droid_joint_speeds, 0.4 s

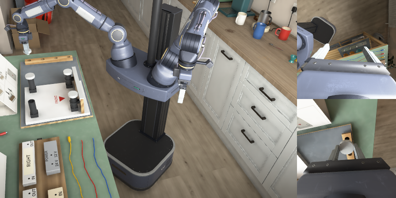R joints 45 42 -16 58 0 64 -17, 379 -674 952, 0 0 -100, -63 -77 0, 46. L joints 20 0 0 89 -19 84 101, 355 415 1196, 0 0 -100, 87 50 0, 110. Torso joints 583. Base. Camera 1200 806 1879, -65 -42 -63, -60 79 9

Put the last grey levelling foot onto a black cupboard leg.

[-0.29, -0.31, 0.17, 0.21, -0.28, 0.16, -0.68, 0.68, 0.00, 0.00, 0.00, 0.00, 0.00, 0.00, 0.00, 0.00, 0.000, 0.000, 0.000, 0.000]
